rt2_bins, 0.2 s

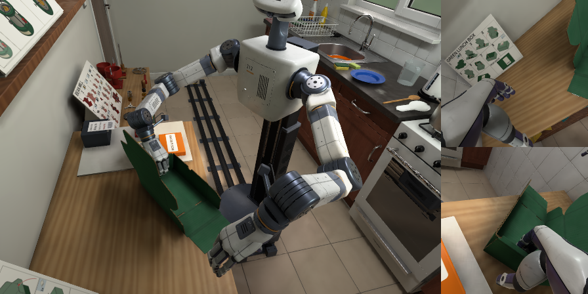R 547 -94 889, 1 -7 -100, -6 100 -7, 42, tips 22 9 125, 15 66 126, 5 67 124, -10 69 123, -27 70 110. L 636 443 1080, -8 4 -100, -89 44 9, 91, tips 15 6 125, 21 -100 126, 4 -100 125, -12 -101 122, -28 -99 105. Base. Camera 886 635 1654, -52 -57 -64, -77 64 5

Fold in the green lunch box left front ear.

0 128 128 128 128 128 128 75 135 124 127 131 134 128 127 136 130 127 135 128 129 135 127 128 128 128 128 128 128 14 128 128 128 128 128 128 128 128 128 128 128 128 128 128 128 128 128 128
